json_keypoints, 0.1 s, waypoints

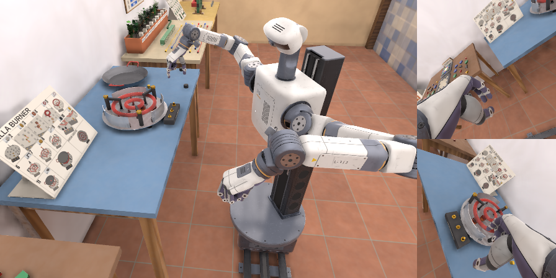R 407 -459 207, 0 0 -100, 98 19 0, 50, tips 15 2 125, 15 90 126, 6 44 74, -10 41 66, -22 39 60. L 420 410 224, 0 -1 -100, -94 33 -1, 16, tips 15 -31 124, 24 -62 125, 6 -62 125, -10 -40 66, -21 -39 59. Base. Camera 632 846 819, -23 -74 -63, -95 30 -1
{"right": {"points": [407.0, -459.4, 326.8, 372.5, -465.5, 206.9, 441.1, -452.6, 206.8], "thumb": [15.2, 1.8, 125.0], "index": [15.1, 89.8, 125.9], "middle": [6.0, 43.5, 74.3], "ring": [-9.8, 40.7, 65.6], "little": [-21.5, 38.7, 59.9]}, "left": {"points": [419.6, 410.8, 344.1, 403.1, 416.0, 224.0, 437.0, 404.0, 224.2], "thumb": [14.9, -31.2, 124.0], "index": [24.0, -62.3, 125.5], "middle": [6.1, -62.0, 124.9], "ring": [-9.7, -40.1, 65.6], "little": [-21.5, -39.5, 59.4]}, "base": [0.0, 0.0, 0.000]}

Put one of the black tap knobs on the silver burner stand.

{"right": {"points": [385.8, -547.9, 299.9, 361.2, -545.3, 179.9, 411.0, -551.0, 180.0], "thumb": [15.2, 14.2, 124.5], "index": [15.2, 78.7, 125.5], "middle": [5.7, 42.9, 74.4], "little": [-21.3, 38.6, 59.9]}, "left": {"points": [419.9, 410.7, 344.6, 403.2, 416.3, 224.5, 437.5, 403.9, 224.7], "thumb": [14.8, -31.3, 124.0], "index": [24.7, -62.4, 125.4], "middle": [6.1, -62.1, 124.9], "ring": [-9.8, -40.2, 65.7], "little": [-21.0, -39.5, 59.5]}, "base": [0.1, 0.4, 0.000]}
